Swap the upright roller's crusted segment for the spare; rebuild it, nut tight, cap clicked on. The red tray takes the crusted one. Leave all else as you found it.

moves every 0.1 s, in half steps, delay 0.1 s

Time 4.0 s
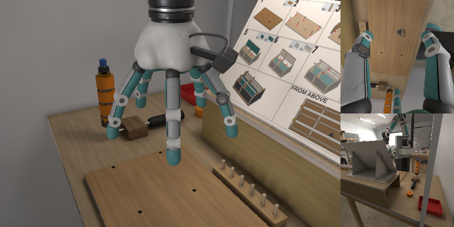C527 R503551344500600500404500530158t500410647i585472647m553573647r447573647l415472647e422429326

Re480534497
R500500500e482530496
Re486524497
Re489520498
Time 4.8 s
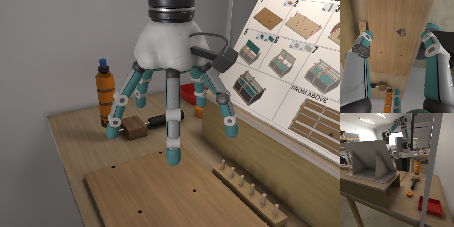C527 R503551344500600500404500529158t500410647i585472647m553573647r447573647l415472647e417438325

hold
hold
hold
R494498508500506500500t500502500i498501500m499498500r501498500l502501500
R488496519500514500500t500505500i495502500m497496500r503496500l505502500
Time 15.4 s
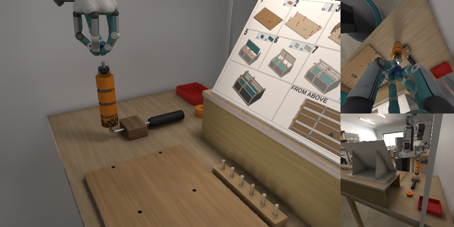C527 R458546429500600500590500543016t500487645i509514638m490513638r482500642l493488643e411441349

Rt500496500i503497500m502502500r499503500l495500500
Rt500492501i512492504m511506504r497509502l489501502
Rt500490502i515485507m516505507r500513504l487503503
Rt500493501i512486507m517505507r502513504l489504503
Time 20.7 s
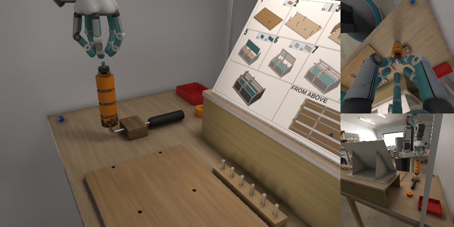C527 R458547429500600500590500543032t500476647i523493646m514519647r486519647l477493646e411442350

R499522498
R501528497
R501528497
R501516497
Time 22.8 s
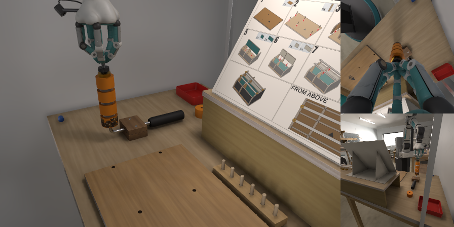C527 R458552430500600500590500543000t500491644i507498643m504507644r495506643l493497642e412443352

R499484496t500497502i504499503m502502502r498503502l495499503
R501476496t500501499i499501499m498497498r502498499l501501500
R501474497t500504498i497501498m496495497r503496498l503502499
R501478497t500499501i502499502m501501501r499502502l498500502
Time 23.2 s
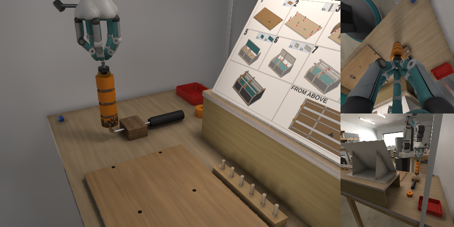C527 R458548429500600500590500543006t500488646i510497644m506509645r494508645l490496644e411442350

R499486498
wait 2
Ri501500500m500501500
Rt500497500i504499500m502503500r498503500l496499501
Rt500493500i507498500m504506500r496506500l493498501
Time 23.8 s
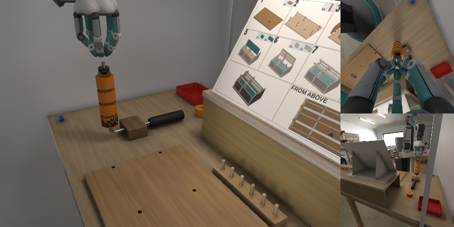C527 R458546429500600500590500543011t500486647i512496647m508511647r492511647l488496646e411442350

Rt500490499i510497500m506508500r494508499l490497500
Rr495507500
hold
hold
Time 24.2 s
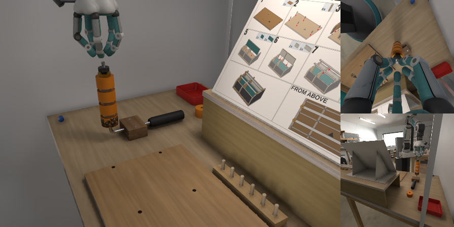C527 R458546429500600500590500543029t500477646i521493646m513518647r487518646l479493646e411442350

Rm501501500
hold
hold
R499488498t500497500i503499500m502503500r498502500l497499500
R497480499500498500500t500494500i506498500m504505500r496505500l494498500
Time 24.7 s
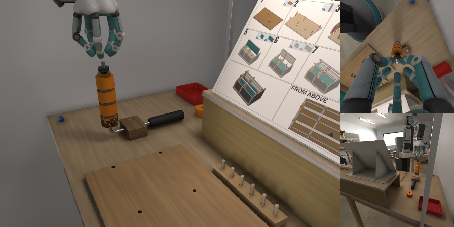C527 R458546429500600500590500543033t500476646i523492646m514520647r486520647l477493646e411441349

R490486501502492499500t500491500i509497500m506508500r494508500l491497500
R479502507501486497500t500489500i511497500m507509500r493509500l489496500
R469514513502476495500t500489500i512496500m507510500r493510500l488496500
R460520519502468495500t500490500i511497500m506509500r494509500l489497500
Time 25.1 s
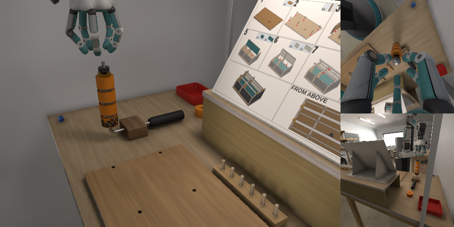C527 R454546432502600501585498552056t500464646i534489646m521529647r479529647l466489646e409441349

R456524520504464494500
R456528520505464496500
R460530519505464496500m501501500
R462534518505464496500
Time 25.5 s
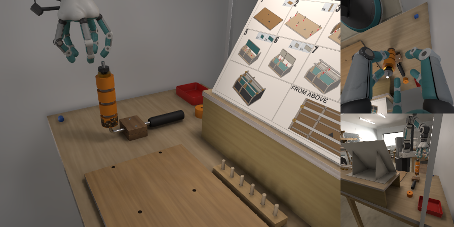C527 R445552436505600505568493573070t500457646i541487646m525535647r475535647l459487646e406441351

R462536518507464495500
R463536515508464497500
R465536515506466498500
R467538516506466498500
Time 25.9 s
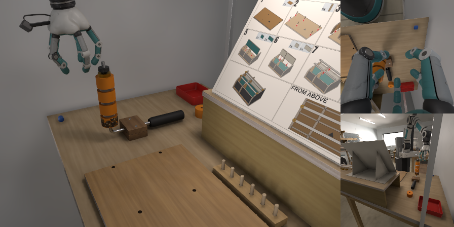C527 R437560440505599511546488588070t500457646i541487646m525535647r475535647l459487646e405442353

R467540514508464497500
R469540513508464497500
R471540513508464499500
R471544513506464500500
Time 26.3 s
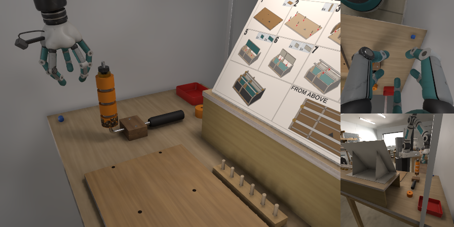C527 R429569444503599517521483596070t500457646i541487646m525535647r475535647l459487646e404444358

R471542513506464500500
R471542513508464499500
R472544512509466501500
R474546511507466502500
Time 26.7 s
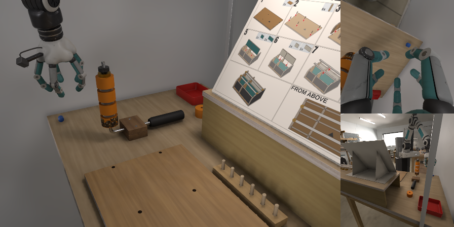C527 R423579448498598522495478597070t500457646i541487646m525535647r475535647l459487646e405447363

R475544513507464502500
R473542514507464502500
R474542511507464502500
R476542511507466502500
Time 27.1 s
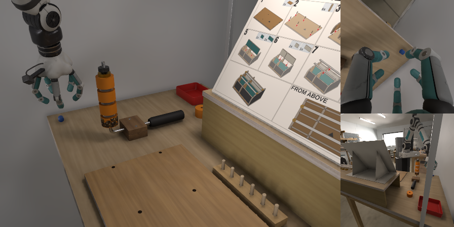C527 R417589451491596525469473591070t500457646i541487646m525535647r475535647l459487646e406451370

R482532509505474502500
R487520505503482503500
R494508500503490501500
hold
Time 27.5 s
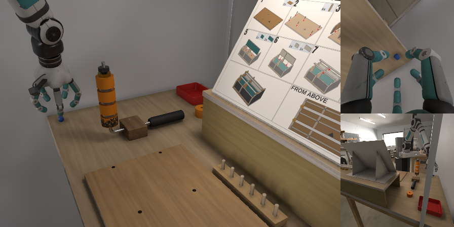C527 R413594453486596526457471585070t500457646i541487646m525535647r475535647l459487646e407455375

R499498498
hold
hold
hold
R501488497t500503500i497501500m498497500r502497500l503501500
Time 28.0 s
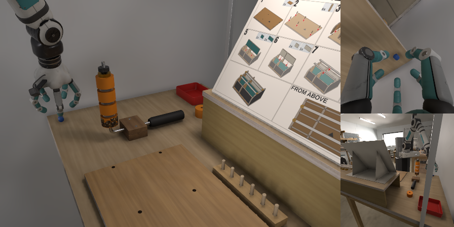C527 R413594453486596526457471585070t500457646i541487646m525535647r475535647l459487646e407455375

R501480497t500504500i495501500m497496500r503496500l504501500
R502486495497500499500m497496500r503496500l504501500
R502498495492502496500t500504500i496501500m497496500r503496500l504501500
R502512495485504493500t500500501i499500500m499499500r501498500l501500500
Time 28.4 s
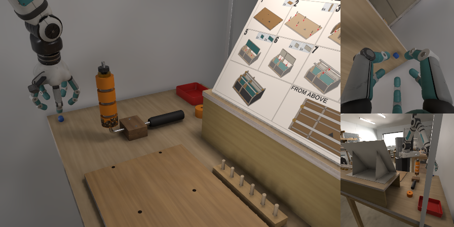C527 R413592452487596525457472586061t500461646i537488646m522531647r477531647l462488646e406454374

R504524492480504490500t500510497i485505495m491487494r509487494l515505495
R504530492474504488500t500501500i499500500m500499500r501499500l501500500
R504530492474504486500t500505499i494502499m496495499r504495499l506502499
R502524495479504488500t500497502i505498503m504505503r496505503l495498503
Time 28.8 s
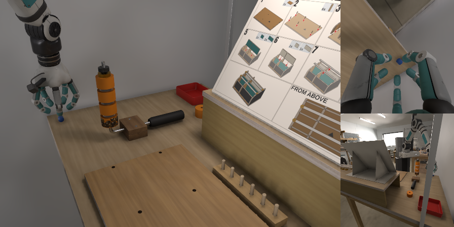C527 R414598451495600509458490590047t500466645i530490645m518525645r482525645l470490645e404459380

R502518495487504494500i503499501
R503516497492502496500t500498501r497504501l497499501
R501516497497500499500
R499510498
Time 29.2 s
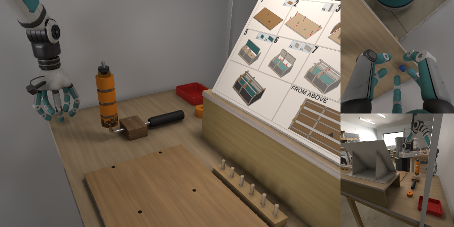C527 R414602450500600499459501591055t500465647i533489646m521528647r479528647l466489647e404463384

R501504497
hold
hold
hold
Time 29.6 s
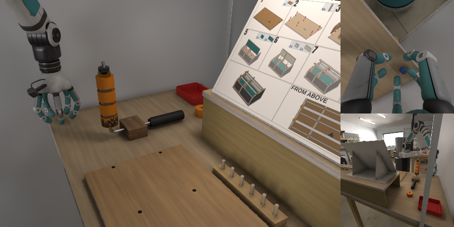C527 R414604450500600500459500591055t500465647i534489646m521528647r479529647l466489646e404463385

hold
hold
R502496499
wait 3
R502502499500498500500
R504506499500496500500
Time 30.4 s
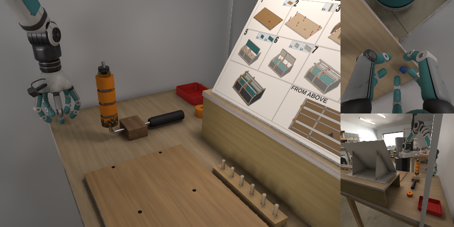C527 R415604450500600500459500591055t500465647i534489646m521528647r479529647l466489646e404464385

R504512499500496500500
R502516499
R501520497
R501520497t500501500i499500500m499499500r501499500l501500500
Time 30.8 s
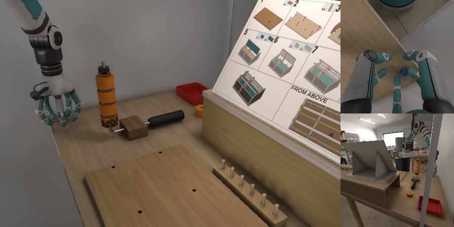C527 R415607451500600499457500590055t500465647i534489646m521528647r479529647l466489646e404466387

Rt500503499i497501499m497496499r502497499l504501499
R500502500t500504498i495502498m496495498r503495498l505502498
R498498501t500502500i498501500m499498500r501498500l502501500
R498498501t500501500m499499500r501499500l501500500
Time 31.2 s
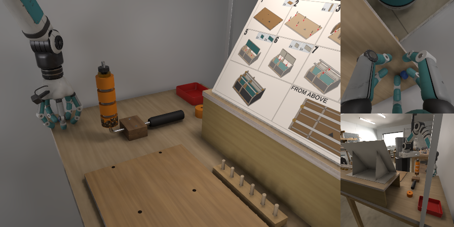C527 R415609451500600500457500590047t500468645i530490645m518525646r481526645l470490645e404467388

R499498503t500502500i498501500m498498499r502498499l503501499
Rt500501501i500500501m499499501r501499501l501500501
R500498500t500503501i497501501m498498501r502498501l503501501
R500498500t500503501i497501501m498498501r501498501
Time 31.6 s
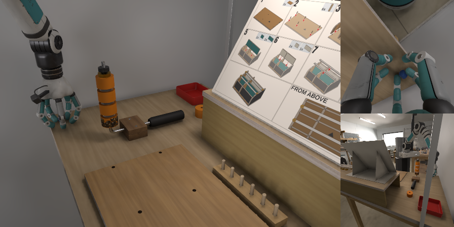C527 R414609452500600499457500590045t500469647i530490646m517524647r482525646l471490646e404467388

R499498503t500505500i496501500m498497500r503496500l504501500
R499498503t500503499i497501499m498497499r502497499l503501499
Rt500505498i494502498m496494498r504495498l506502498
R500498500
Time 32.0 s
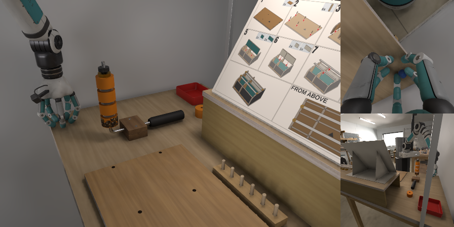C527 R414609452500600499457500590036t500474646i526492646m516521646r484521646l475492646e404468388

hold
Rr503498499
hold
Rm497499499
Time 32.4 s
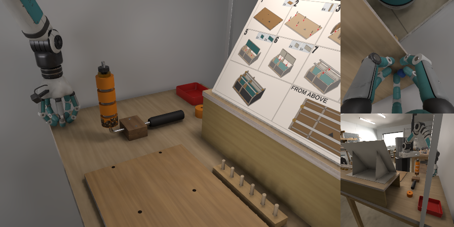C527 R414609453500600500457500590031t500477645i522493645m515517646r485519645l478493645e404468388

hold
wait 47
R501484497
R502470499
R502468499502498499500
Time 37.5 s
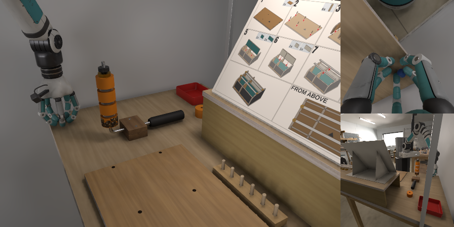C527 R414607453500600500457500590031t500477645i522493645m515517646r485519645l478493645e404466387

R504470499500494500500
R511462500500488500500
R520452503500480500500
R535444509500472500500
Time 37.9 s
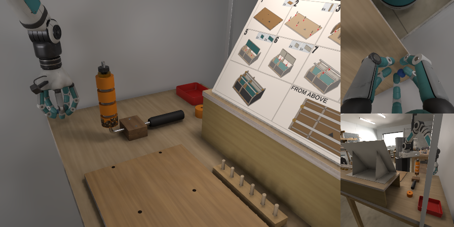C527 R415600453500600500451500587031t500477645i522493645m515517646r485519645l478493645e404462383

R547438513500468500500
R557440516500466500500
R564444518500466500500
R570452517500466500500
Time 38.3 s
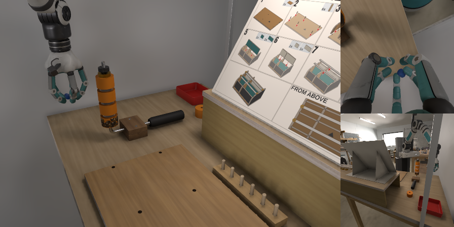C527 R426587456500600500432500573031t500477645i522493645m515517646r485519645l478493645e408459380

R573460519500466500500
R578470521500466500500
R580480522500466500500
R580492522500464500500
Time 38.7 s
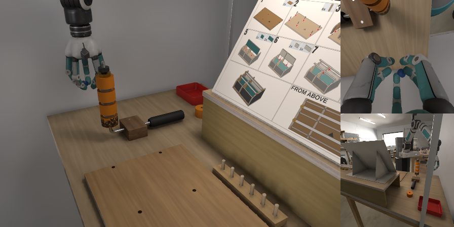C527 R442579461500600500415500553031t500477645i522493645m515517646r485519645l478493645e415462381

R580504522500464500500
R580516520500466500500
R578526521502466499500
R573534521502466499500
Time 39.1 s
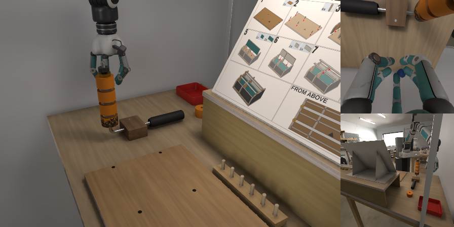C527 R459582467499600499404499529031t500477645i522493645m515517646r485519645l478493645e424472386

R569542520501466497500
R566548517501466497500
R561550516502466499500
R556550514502468499500
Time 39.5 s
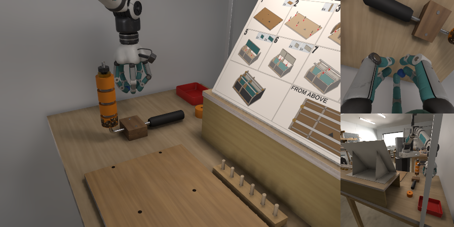C527 R474591471500600500400500503031t500477645i522493645m515517646r485519645l478493645e432486391

R547548513500472500500
R535538509500478500500
R521524505501486497500
R507510502504494492500
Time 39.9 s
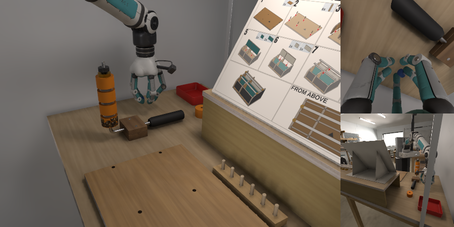C527 R483601474499600499401499484031t500477645i522493645m515517645r485519645l478493645e436498393

R500502500503498486500
R495498498503500478500
R493498498504500471500
R492498496506500468500
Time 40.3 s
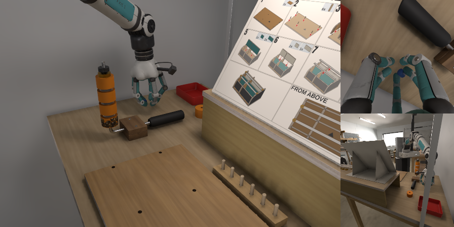C527 R484602474512599502402512483031t500477645i522493645m515517645r485519645l478493645e432492393

R492498496507500466500
R492498496506500464500
R490500497506500464500
R492500496506500464500
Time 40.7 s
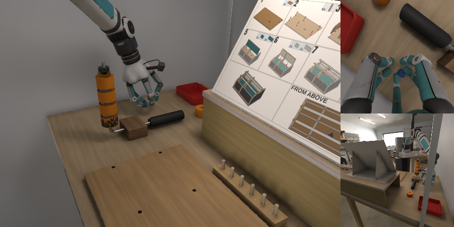C527 R483602474537593506409537484031t500477645i522493645m515517645r485519645l478493645e425485394

R492502496506500464500
R493500498507500466500
R495500498507500466500
R497500497506500468500
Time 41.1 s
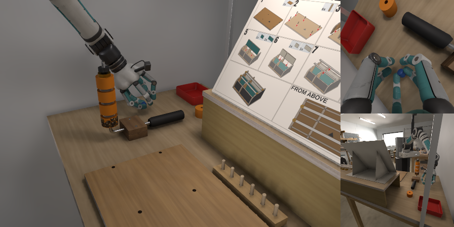C527 R482602474559580511421560486031t500477645i522493645m515517645r485519645l478493645e419484396

R497502499504500475500
R499504498503500484500
R497506497503500490500
R499510496
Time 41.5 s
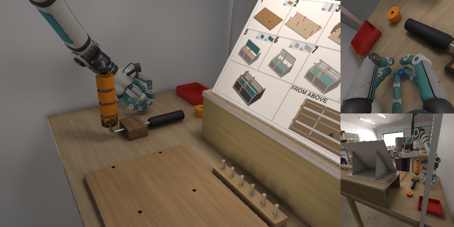C527 R481603474571569513432572488031t500477645i522493645m515517645r485519645l478493645e416487398

R499512498
R499508498
R497502497
R494498496
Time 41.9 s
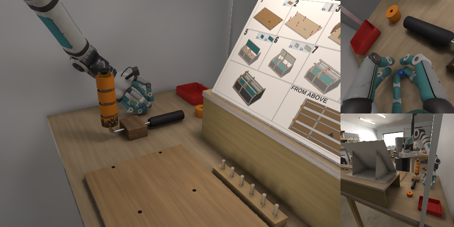C527 R481605474572568513433573488031t500477645i522493645m515517645r485519645l478493645e416488398

R495498498
R495500498
R495500498
R495500498
